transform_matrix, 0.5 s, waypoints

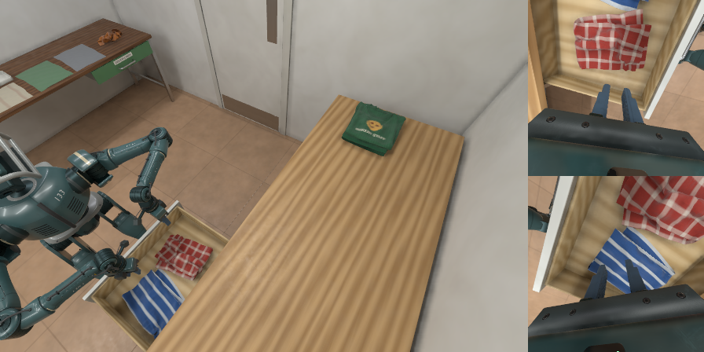R 425 1 825, 0 0 -100, 70 72 0, 33. L 407 241 896, 17 -1 -98, -98 0 -17, 22. Base. Camera 1070 136 1902, -35 46 -82, 82 56 -4
right matrix: -0.718 0.696 0.002 0.425 0.696 0.718 0.005 0.001 0.002 0.005 -1.000 0.825; gripper: 0.033
left matrix: 0.002 -0.985 0.175 0.407 -1.000 -0.003 -0.006 0.241 0.007 -0.175 -0.985 0.896; gripper: 0.022
base: 0.000 0.000 0.000

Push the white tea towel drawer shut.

right matrix: -0.543 0.839 0.016 0.386 0.839 0.543 0.010 -0.008 -0.001 0.019 -1.000 0.824; gripper: 0.021
